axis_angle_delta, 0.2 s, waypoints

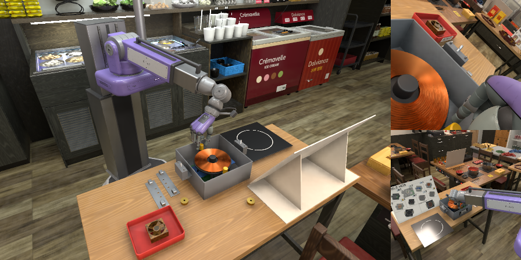R 623 -36 80, 0 -4 -100, -8 -100 4, 12, tips 15 26 122, 15 70 123, 6 36 85, -9 30 75, -18 31 67. Base. Camera 1161 -621 668, -59 60 -54, 71 70 0

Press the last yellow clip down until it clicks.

position: 0.1 0.0 1.3; rotation: 1.00 -0.10 0.00 1.3; thumb: 0.0 0.0 0.0; index: 0.0 0.0 0.0; middle: 0.0 0.0 0.1; ring: 0.0 0.1 0.2; little: 0.0 0.1 0.2
